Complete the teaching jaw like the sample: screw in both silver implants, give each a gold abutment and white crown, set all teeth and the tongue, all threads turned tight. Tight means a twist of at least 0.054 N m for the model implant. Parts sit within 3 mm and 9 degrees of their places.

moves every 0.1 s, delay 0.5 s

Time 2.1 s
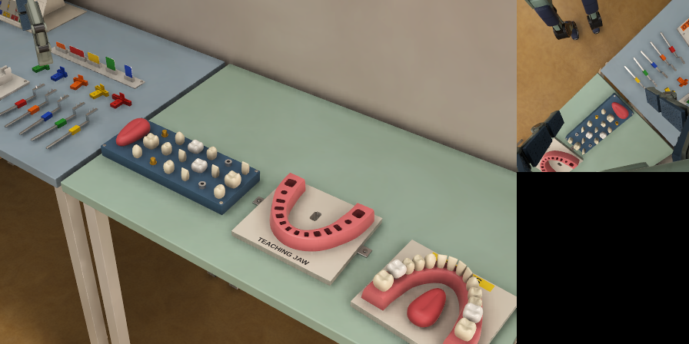C540 R395666546500600500455500589138e324578497

hold
B500499500
B501497502
B502494504
B503491505
B504489507
B506486509
B507483510
B507480511
B508478513
B509476515
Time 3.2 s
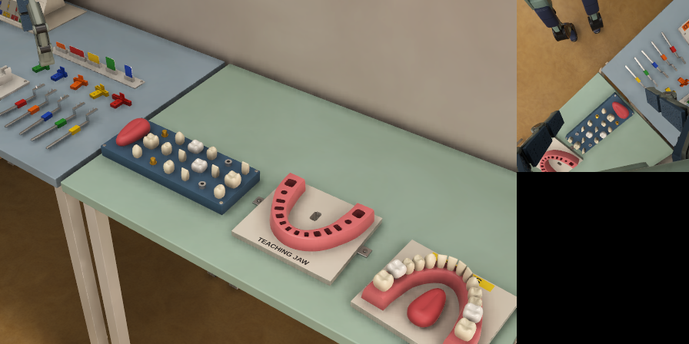C540 R396666545500600500454500589138e326578495

B510474516
B510472517
B511470518
B512468519
B513466520
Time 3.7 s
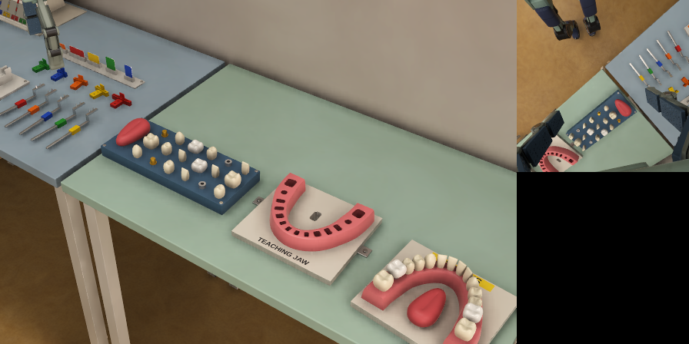C540 R401666541500600500450500587138e334578488

B513465521
B513465522
B514464523
B515462523
B515462523
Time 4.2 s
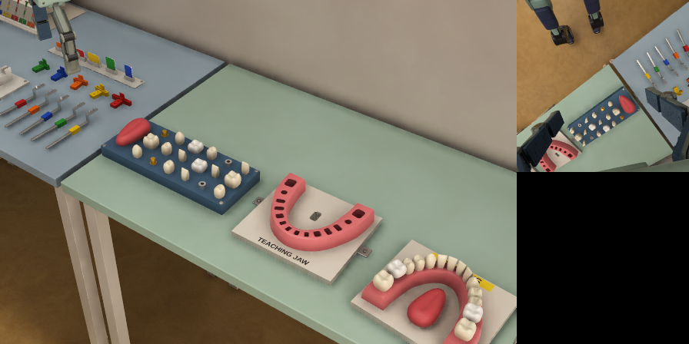C540 R409666536500600500444500583138e347578478

B515461523
B515461524
B514461524
B514461523
B515462523
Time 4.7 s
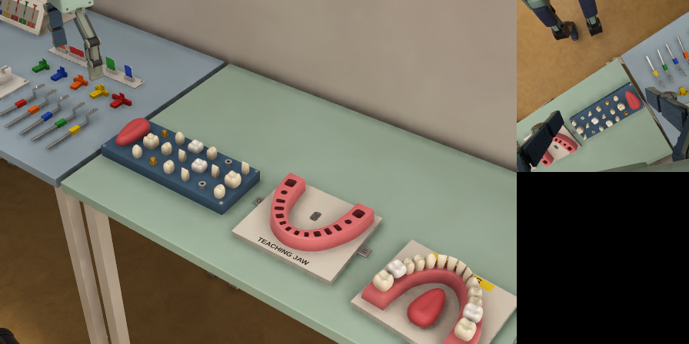C540 R420666531500600500437500578138e362578467

B515463523
B514464522
B513465521
B513466521
B512467520
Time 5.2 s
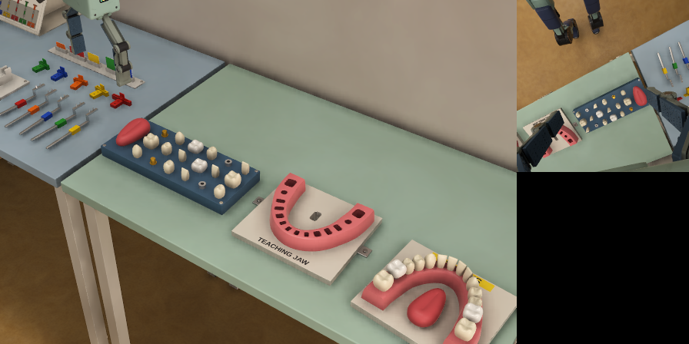C540 R431666525500600500431500572138e380578457

B511469519
B511471517
B510473516
B510474515
B509477514
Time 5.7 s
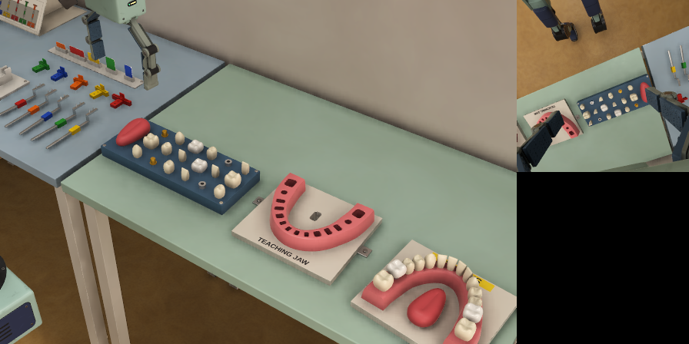C540 R442666522500600500425500566138e396578449

B508480513
B506482511
B505484509
B505487508
B504490507
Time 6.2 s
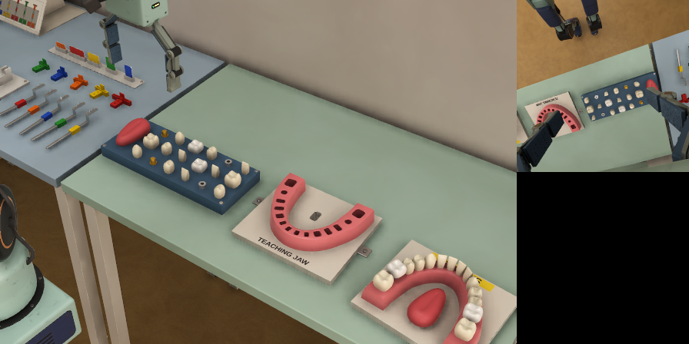C540 R451666520500600500421500561138e409578445

B503493505
B501495502
hold
hold
hold
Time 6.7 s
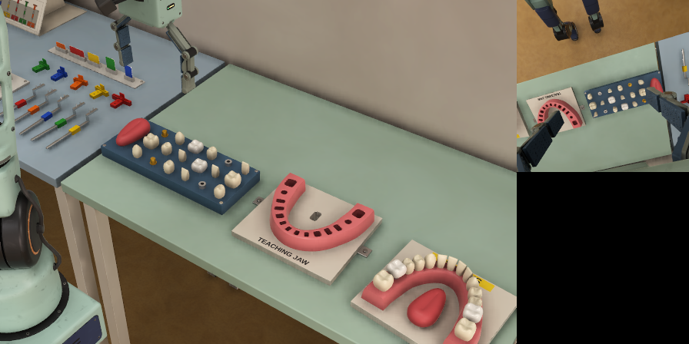C540 R456666519500600500419500558138e417578442

hold
hold
R505509504500498500460
R510520510500496500460
R517533517500494500460
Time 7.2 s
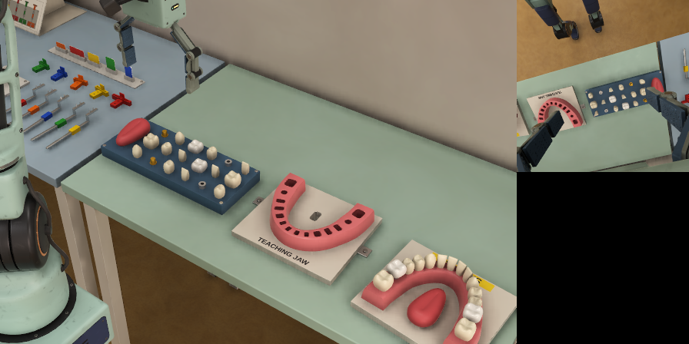C540 R457666518500600500418500558138e418578442

R521541522500491500460
R524546524500490500460
R525547524501491500460
R525548524501490500460
R525548524501490499460
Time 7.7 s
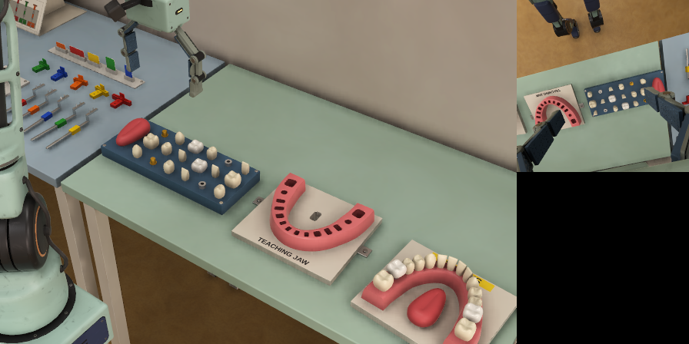C540 R460672521500600500416500554125e419581450

R525548525501490499462
R524547525501490499500
R522543522501491500500
R518539518501493500500e516530523
R512529512501496499500
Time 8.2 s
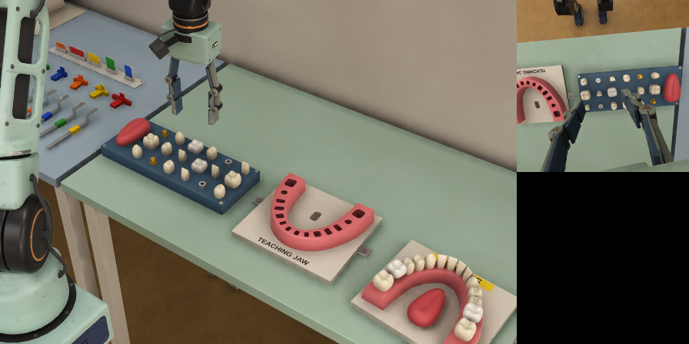C540 R473698534499600499407499538054e427594472

R506519507501497499500
R503509502
hold
hold
hold
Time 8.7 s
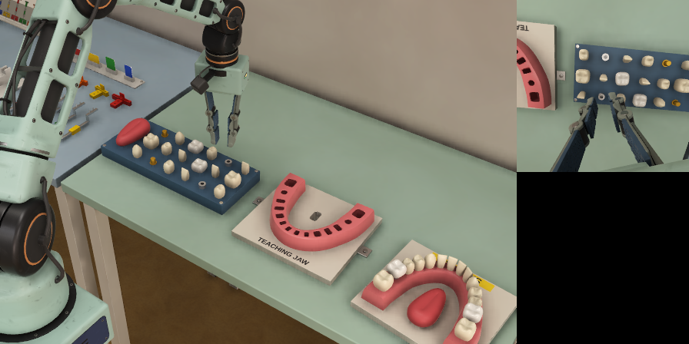C540 R484722546499600499403499523023e437611486

hold
R499506501
R499512501501501500500
R499518500
R500520500
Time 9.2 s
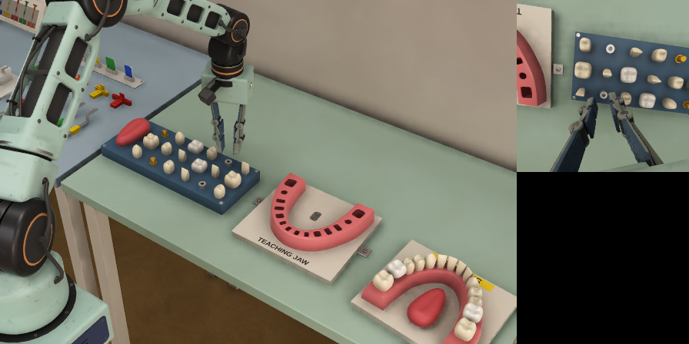C540 R485725547499600500402499521023e438612487

R500516500
R500511500500500500477
R500505499
hold
hold
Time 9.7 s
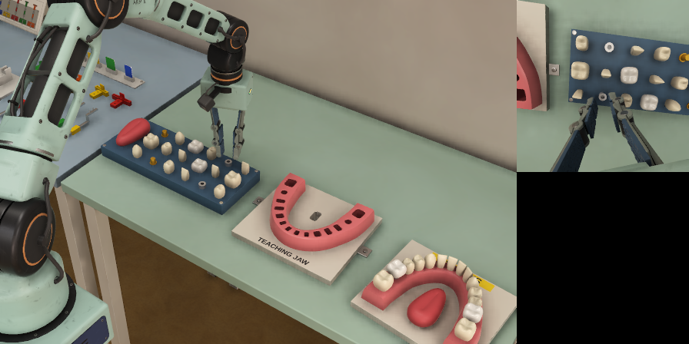C540 R485731547499600501402499522023e439615489

hold
hold
R500498500
R500489500
R501478500500498500500
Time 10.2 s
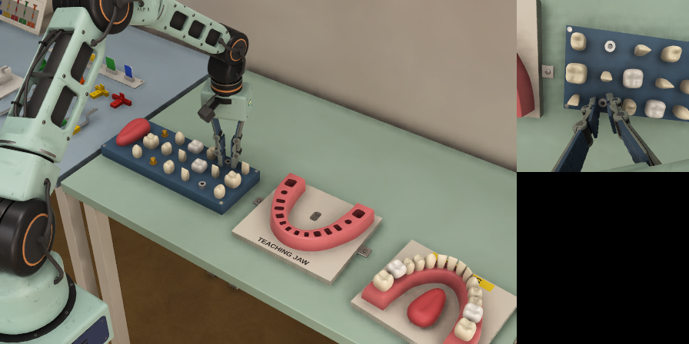C540 R485735547499600501402499522014e440617489

R503468497500491500500
R507465493499481500500
R513475488499468500500
R518486484500456500500
R521495482500451500500e519493485
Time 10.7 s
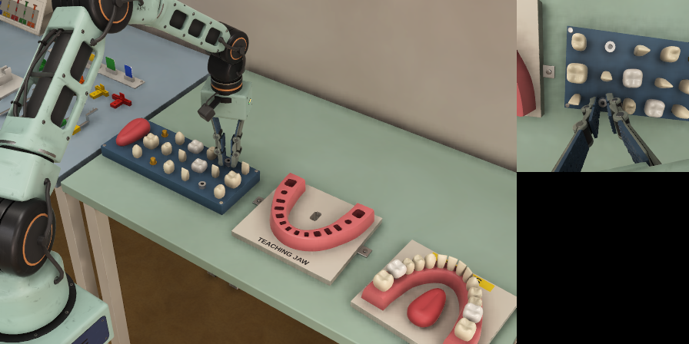C540 R485732547499600501402499521014e439614488

R521497482500449500500e519495486
R519500482499450500500
R519500482500451500500
R520500482500450500500
R520500483500450500500
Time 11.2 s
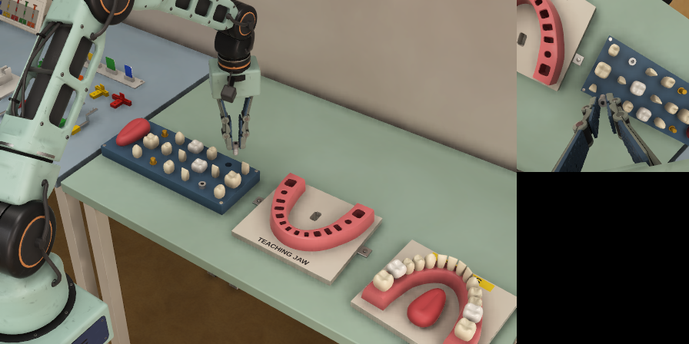C540 R492719541499600501406500466014e446607479

R520501483500450499500
R520501482500449499500
R520502483500450500500e518501484
R519505483500452500500e521504483
R514509487500463500500e524506481
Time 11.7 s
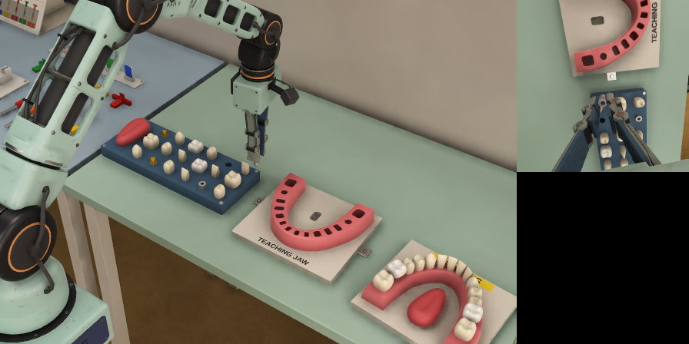C540 R503718531499600500474500404014e457605470

R510510491500475500500e522508483
R505507496500487500500
hold
R499500500
R499500500500500500500
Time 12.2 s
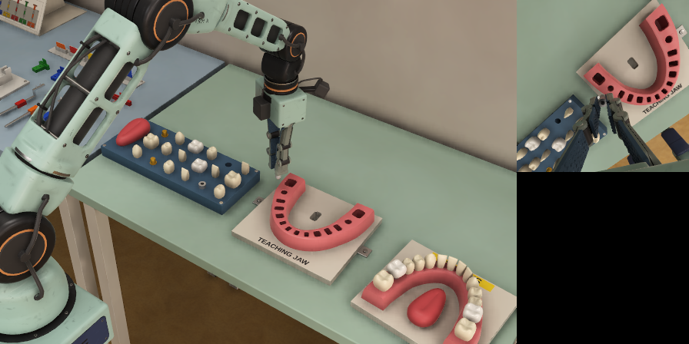C540 R513720522500600500561500421014e469606460

R500501500
R499503499
R499505498e505502497
R499505499e507503496
R500505500e506504497
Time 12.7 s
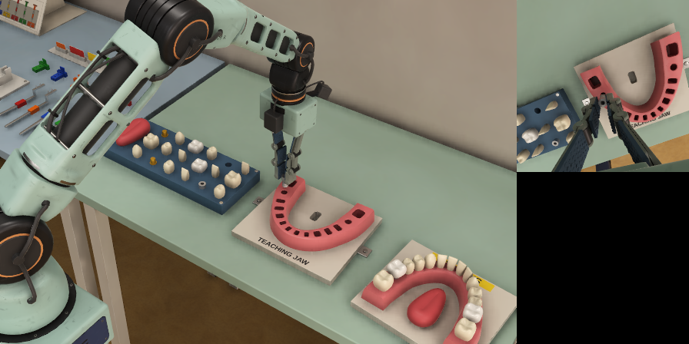C540 R515722520500600500574500432014e472608458

R500507501e506505498
R500508500e506506499
R500509500e506506499
R500509500500499500500e506506499
R500505500e504503499
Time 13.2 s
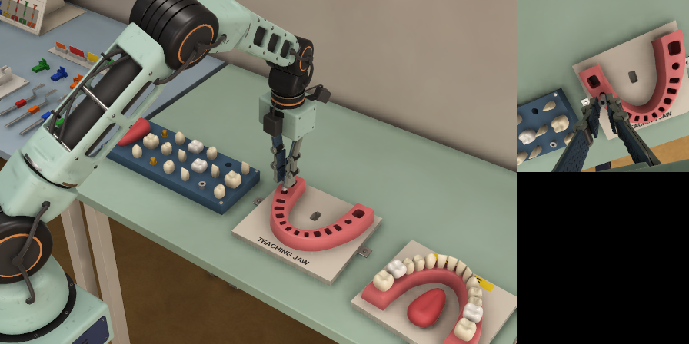C540 R515725520500600500574500432014e474609457

hold
hold
hold
R500501501500524500500
R500501501500547500500
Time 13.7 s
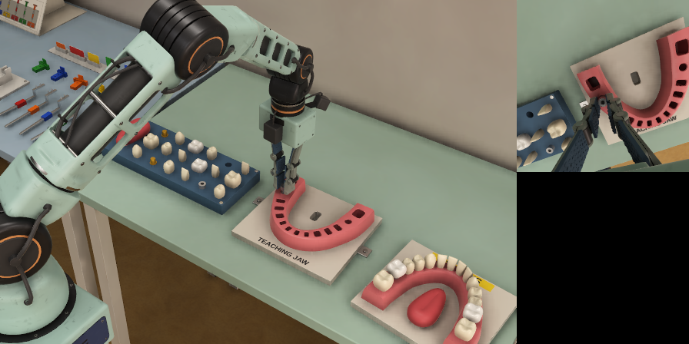C540 R515729520500600500574500433014e477612456

R500501501500554500500
R500501501500555500500
R500501501500555500500
R501501501500555500500
R501501500500555500500
R501501500500555500500
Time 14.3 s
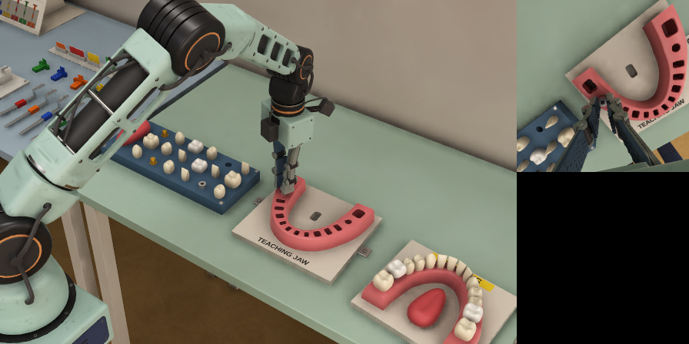C540 R515729520500600500538501407014e474610459

R501501500500555500500
R501501500500555500500
R501501500500554500500
R501501499500555500500e486502515
R500501499500555500500
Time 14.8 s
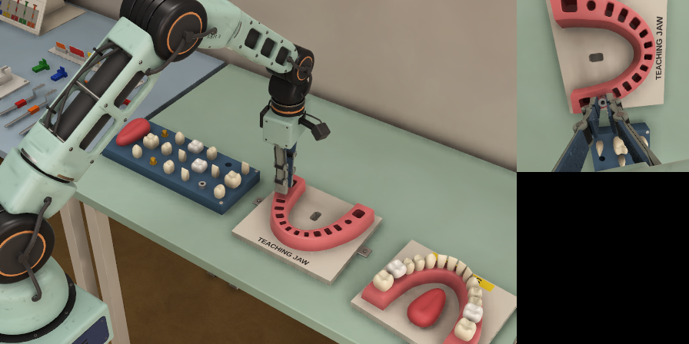C540 R515729520499600501438500421014e467609465

R500501499499554500500
R500501499499555501500
R500501499500555501500
R500501499500554500500
R499501499500554500500
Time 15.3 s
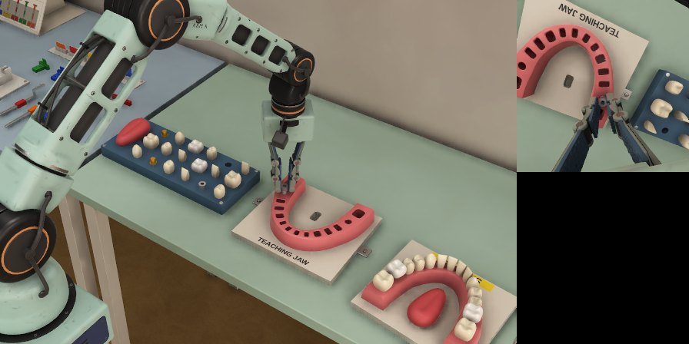C540 R515729520499600501401499514014e460610472

R499501499500555500500
R499501499500555501500
R499501499500555501500
R499501500499555500500
R499501500499555500500e486510515
